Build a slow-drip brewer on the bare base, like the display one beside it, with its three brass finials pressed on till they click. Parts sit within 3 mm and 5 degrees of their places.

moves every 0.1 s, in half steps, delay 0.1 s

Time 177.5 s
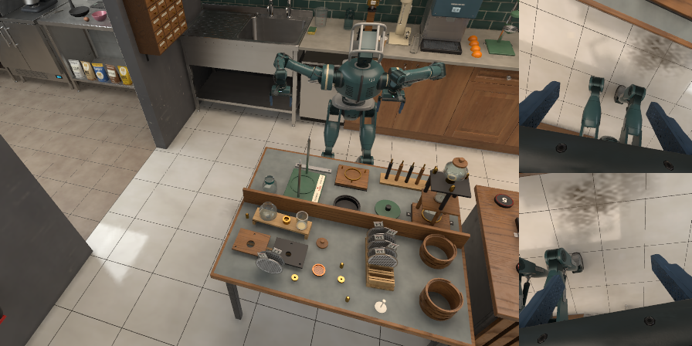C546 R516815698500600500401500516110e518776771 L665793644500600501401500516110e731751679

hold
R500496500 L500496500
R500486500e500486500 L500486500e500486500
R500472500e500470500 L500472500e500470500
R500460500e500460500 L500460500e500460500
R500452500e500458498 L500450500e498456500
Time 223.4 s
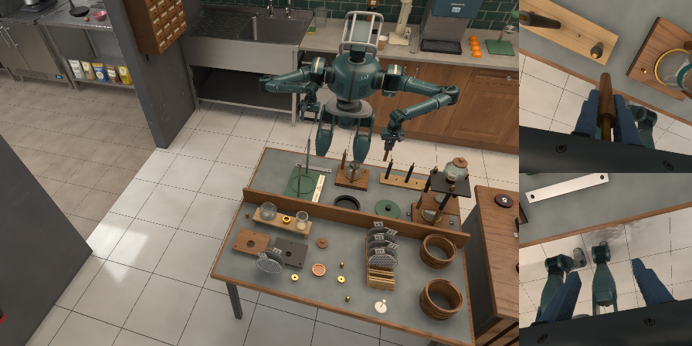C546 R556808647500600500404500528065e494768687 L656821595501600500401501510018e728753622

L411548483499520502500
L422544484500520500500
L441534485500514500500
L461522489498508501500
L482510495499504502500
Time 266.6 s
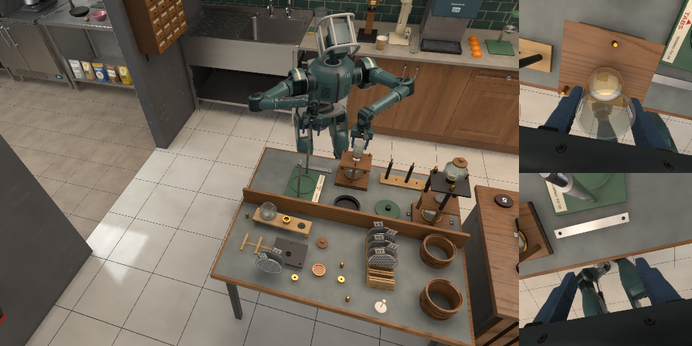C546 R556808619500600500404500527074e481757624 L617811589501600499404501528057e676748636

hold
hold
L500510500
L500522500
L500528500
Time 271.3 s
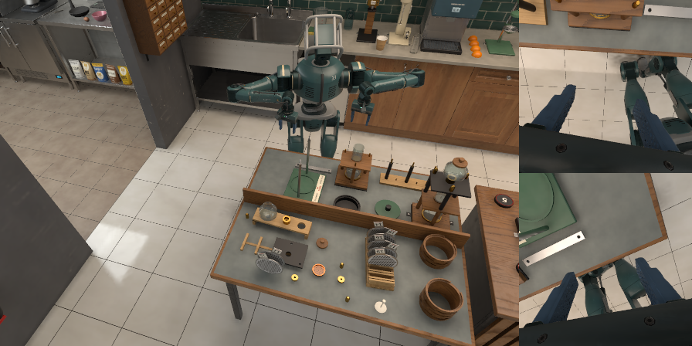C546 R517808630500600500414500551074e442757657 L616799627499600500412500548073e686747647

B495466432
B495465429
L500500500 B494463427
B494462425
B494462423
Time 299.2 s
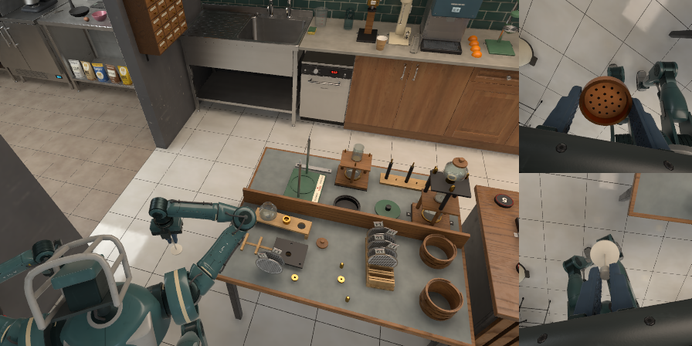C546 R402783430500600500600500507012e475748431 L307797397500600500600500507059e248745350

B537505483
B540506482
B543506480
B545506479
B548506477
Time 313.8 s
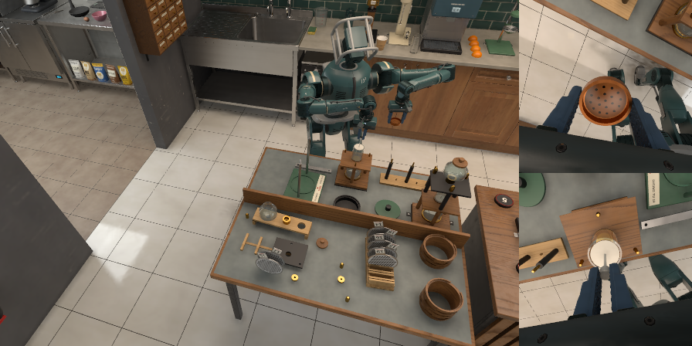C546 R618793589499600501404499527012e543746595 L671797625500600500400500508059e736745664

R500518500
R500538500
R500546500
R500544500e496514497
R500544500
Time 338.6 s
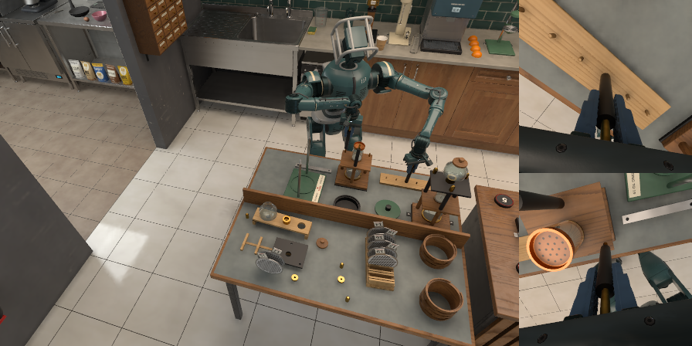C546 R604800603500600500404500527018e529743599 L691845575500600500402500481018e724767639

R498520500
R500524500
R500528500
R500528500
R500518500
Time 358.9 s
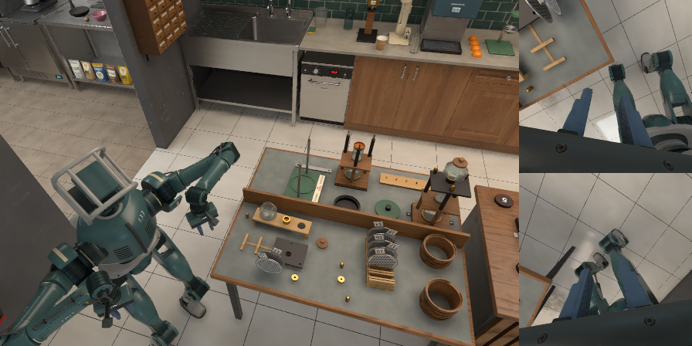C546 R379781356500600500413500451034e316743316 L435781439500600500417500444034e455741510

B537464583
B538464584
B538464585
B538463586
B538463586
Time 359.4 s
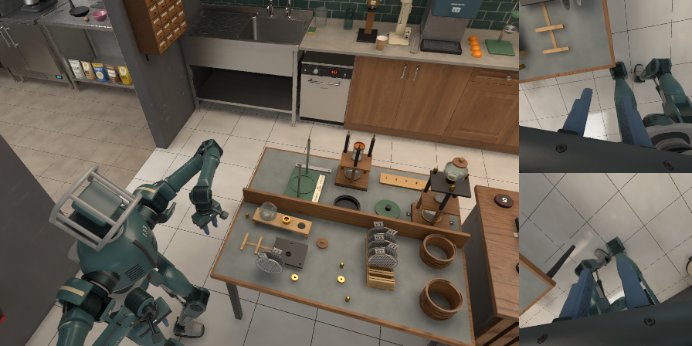C546 R413781345500600500433500426034e365743287 L439781441500600500439500421034e436741515

B539463586
B539463587
B539463587
B538463586
B537464584
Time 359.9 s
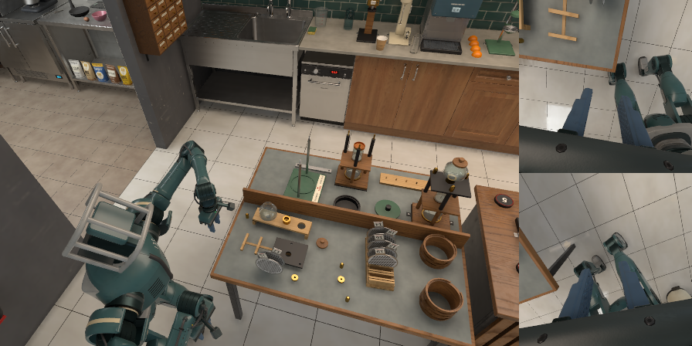C546 R449781345500600500460500408034e422743275 L443781444500600500468500405034e416741513

B537464583
B537465582
B536465581
B535466579
B534467577
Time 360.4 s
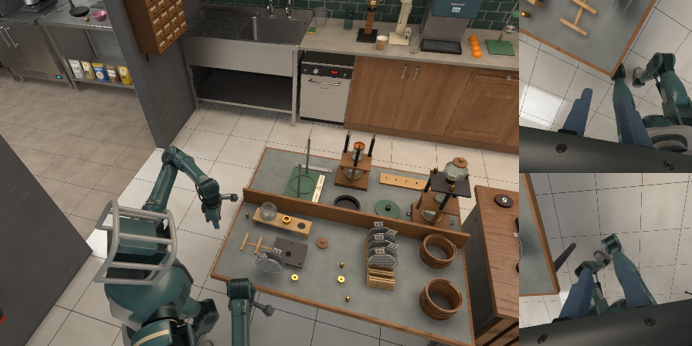C546 R482781355500600500491500400034e479743281 L445781448500600500499500400034e398741505

B533468574
B531469571
B530470569
B529471566
B527472563
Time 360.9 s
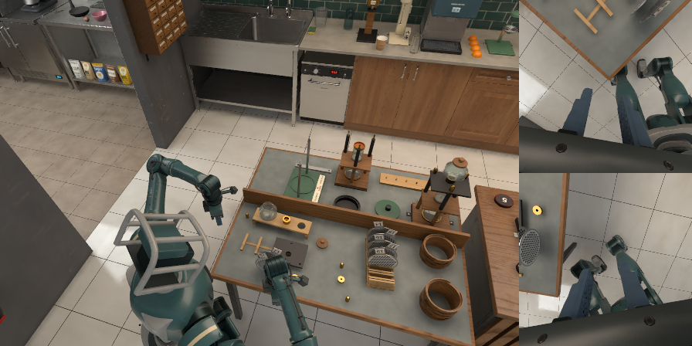C546 R506781373500600500518500402034e525743301 L446781452500600500526500404034e385741494

B526474559
B524476556
B522477552
B520479548
B519480544
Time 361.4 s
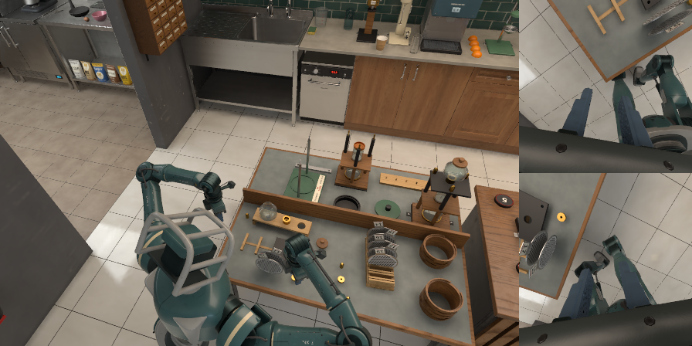C546 R522781391500600500539500408034e556743325 L446781456500600500546500411034e377741483

B517482540
B515484535
B513486531
B511488526
B509490522
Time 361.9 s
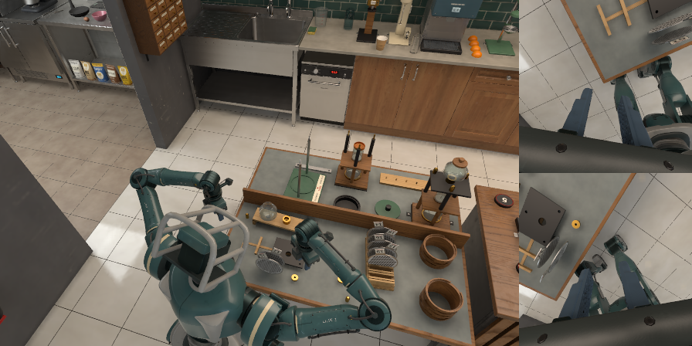C546 R530781404500600500551500414034e573743345 L445781458500600500558500419034e373741475

B507492517
B506495512
B504497507
hold
hold
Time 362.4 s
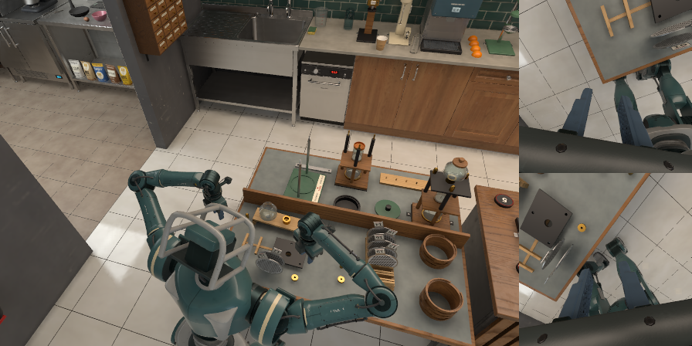C546 R532781409500600500555500417034e580743353 L445781459500600500562500422034e372741471

hold
R516524511 L521518499500496500503
R534550526 L547540500500490500508
R549572536500502500500 L567556499500488500500
R557582541500502500503 L576564499500486500506
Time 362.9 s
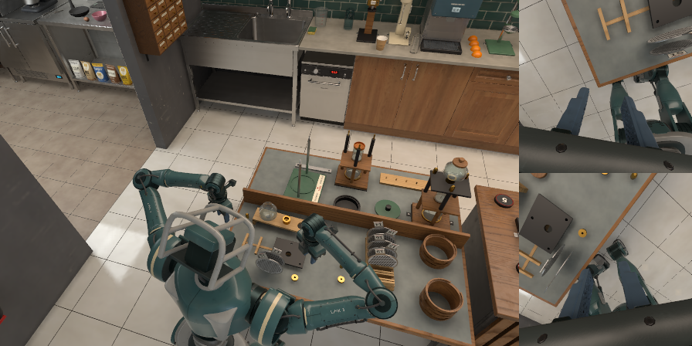C546 R537788413500600500555500416034e580746353 L452786458500600500566500425042e377741473

R560586541500502500500 L578568498500484500500e580504525
R561586543500502500504 L581570499499484498505e582508521
R559586544 L581568499499484498500
R559586544502502499500 L581568499500484500505
R559586544e501524521 L581570499502484499500
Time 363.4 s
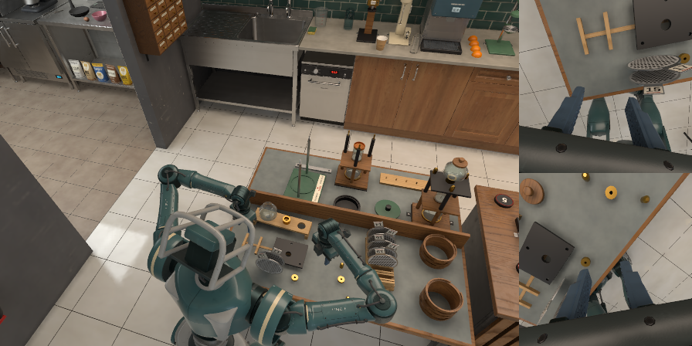C546 R553811424500600499553500415038e582756355 L473805458499600499576500435057e399744480

R559586544502502499500 L581570499501484497505
R559586544502502499503 L581570499501484497500
R559586544 L579570500500484500505
R560584546502502499500 L582568500500482500500
R559584544 L582568500501482497505
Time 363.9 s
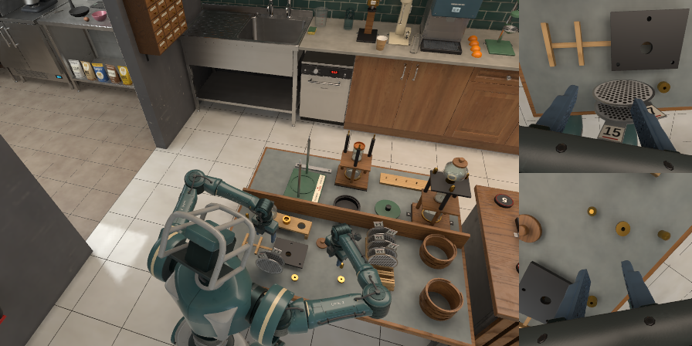C546 R570837437500600500552500414041e582766364 L497826457499600500586501449068e427755480

R555580542500502500500 L581570499501484497500
R548570537e486528543 L579570500500484500506
R536552530502502499500e488520538 L580570501500484500500
R526534520 L579568500501484497504
R512518509 L572562499501486497500
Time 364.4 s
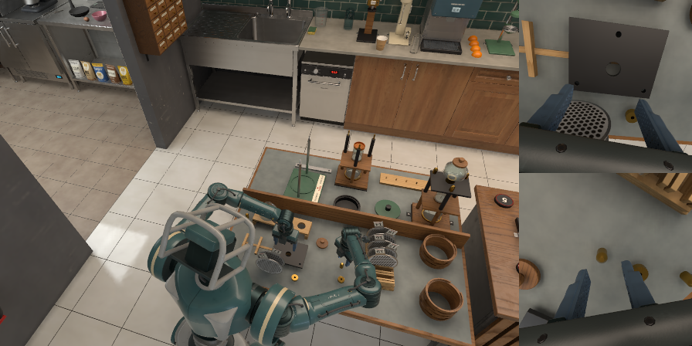C546 R581853445500600500550500414041e579773373 L517843456499600500592500461082e444766474

R503504505 L563554500500488500500
L549542501500490500500
L533528501502492499500
L515514502
hold
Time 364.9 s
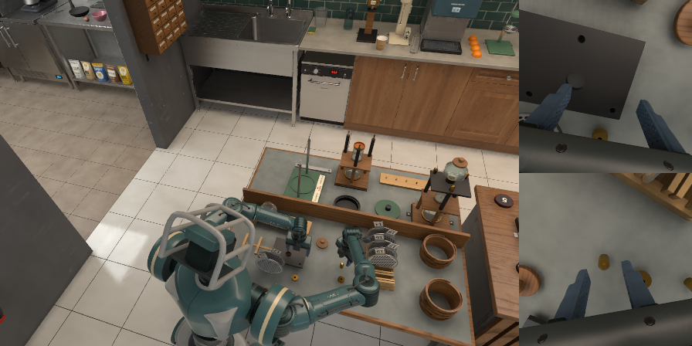C546 R582855446500600500550500414041e578774375 L530855456500600500595500470083e458776462

hold
hold
hold
L501520497497500499500
L500542496
L498552497497500499500
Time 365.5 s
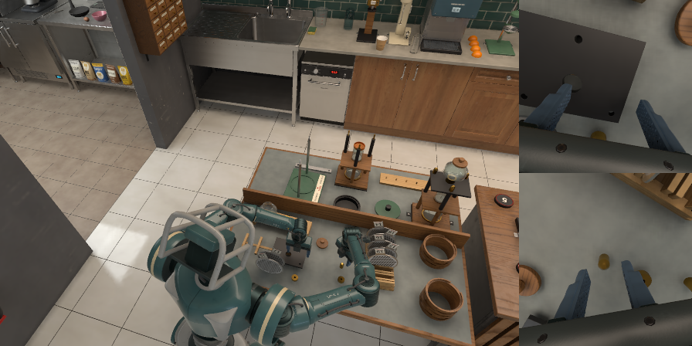C546 R582855446500600500550500414041e578774375 L530858456500600499595500470083e459778462

L499548498
L500530500
hold
L500500500
L500498500500500500467
hold
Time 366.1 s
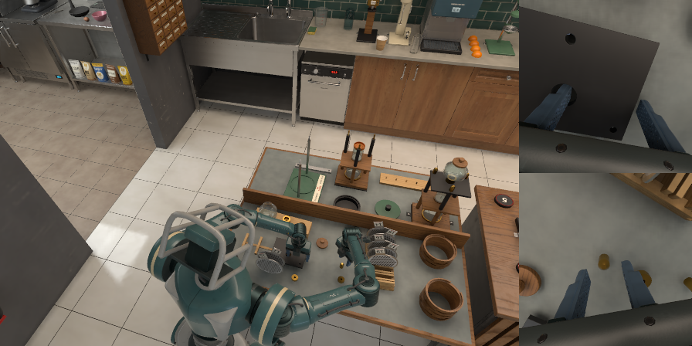C546 R582855446500600500550500414041e578774375 L530866455501600498595499470083e460784459

L500500500
hold
hold
hold
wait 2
R493514500
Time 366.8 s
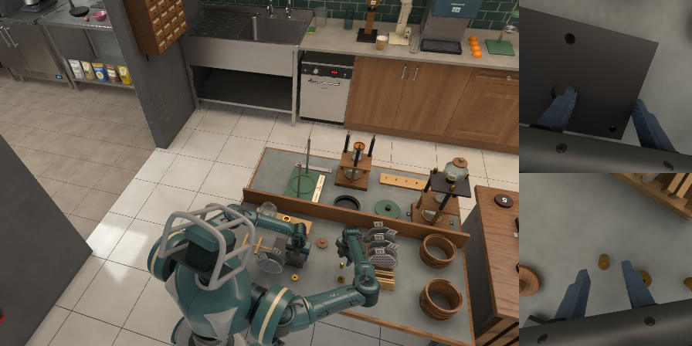C546 R582855446500600500550500414041e578774375 L530866455501600498595499470067e460784459

R487530501
R490540499
R498542501
R500544500
R500538500
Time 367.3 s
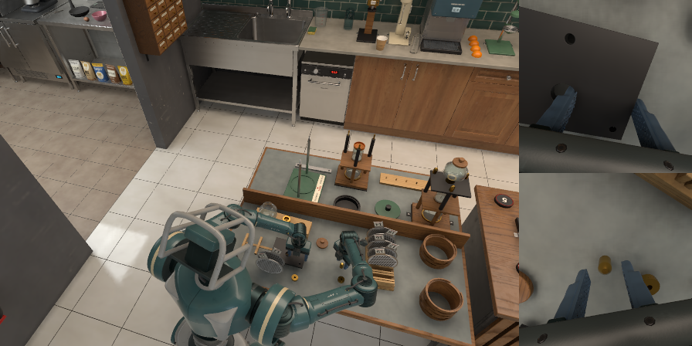C546 R580862446500600500550500413041e577778376 L530866455501600498595499470067e460784459

R500522500
R500508500
hold
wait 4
R499498503
hold
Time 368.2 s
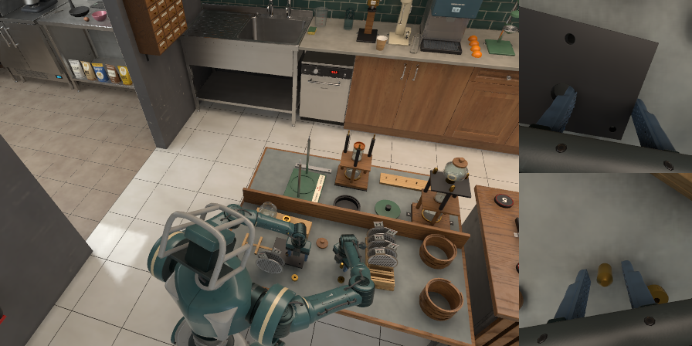C546 R580868446500600500550500414041e576781377 L530866455501600498595499470067e460784459

R501500502
hold
hold
R500500500500500500460
hold
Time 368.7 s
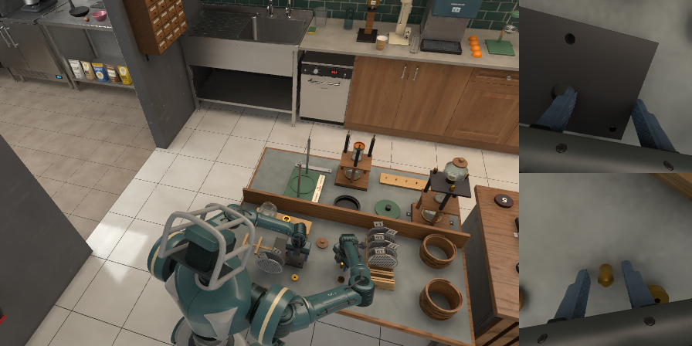C546 R580868446500600500550500414041e576781378 L530866455501600498595499470067e460784459

hold
hold
hold
hold
hold
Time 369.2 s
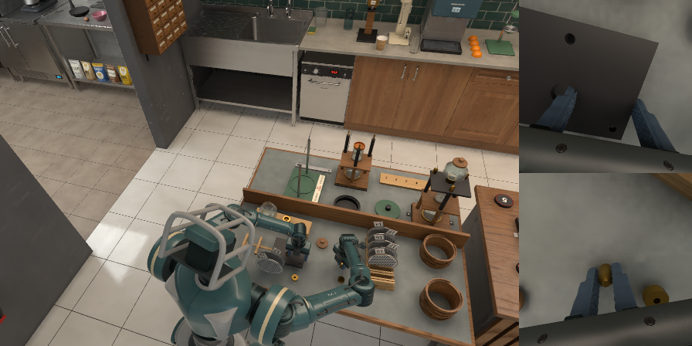C546 R580868446500600500550500414017e576781378 L530866455501600498595499470067e460784459

hold
R500472500 L500472500
R497444499e511466487 L498440501
R488420491e515454479 L484416507502502499500
R474410480 L464408514500504500500e464432545
R462410471 L444414524500504500500
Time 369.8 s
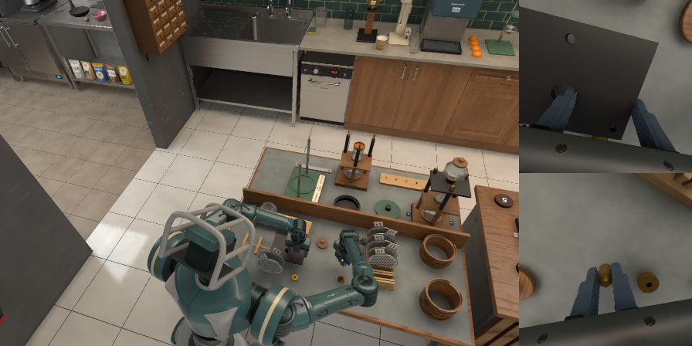C546 R579857445500600500550500414017e578775375 L529855456501600499595499470067e457777464

R453416465 L430424530501504502500
R449420461 L421430531501506502500
R446420460 L419432528498506501500
R446420460e506466466 L418432523498506501500
R449420461e503464470 L419430520501506502500
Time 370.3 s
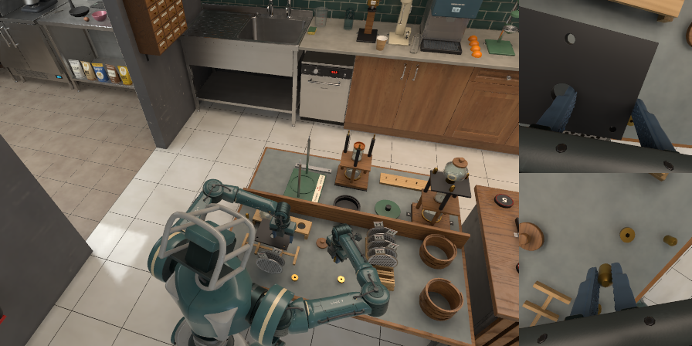C546 R567834436501600501550500414017e582765363 L510835463501600499594499465067e437761477

R449420461 L419430516501506502500
R446422460 L417432510499506503500
R447420462 L415430506501506502500
R447418462499500503500 L415430502500506500500
R447418462 L417430498500506500500
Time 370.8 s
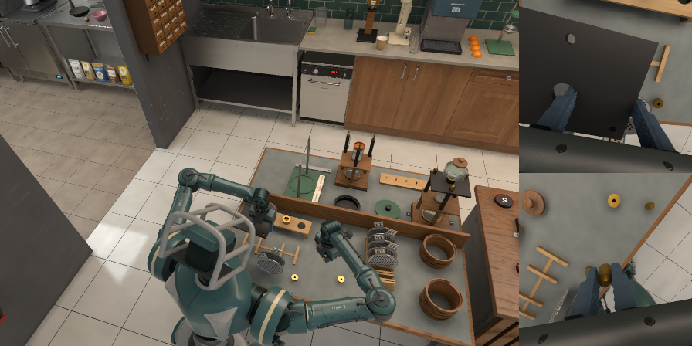C546 R553812425501600500550500414017e582757356 L488816467501600500592499460067e414750481

R447420462e495464491 L417430494499506503500
R447420462 L417430489499506503500
R449420461 L418430484501506502500
R453428465 L418432479501506502500
R458438469 L418434476501506502500
